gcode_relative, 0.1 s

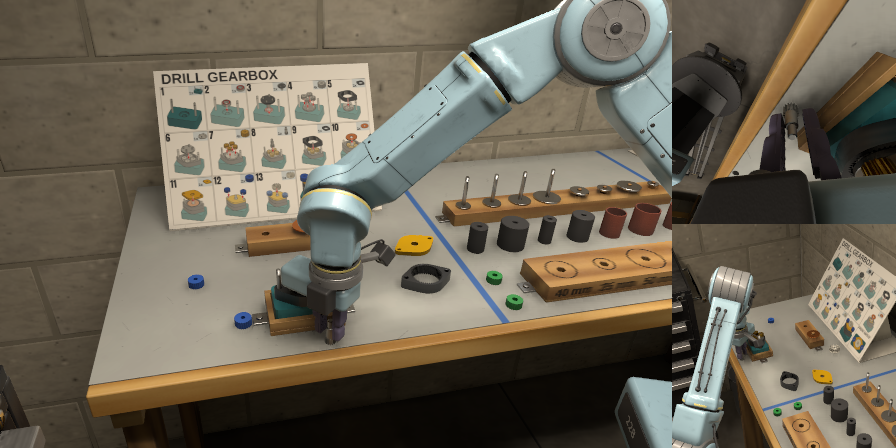R 596 -47 26, 0 0 -100, 91 -41 0, 18. Base. Camera 505 486 506, 15 -85 -50, -98 -18 1

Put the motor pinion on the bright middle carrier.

G91 G1 X0.0 Y0.0 Z0.0 A0.0 B0.0 C0.0 S0.1
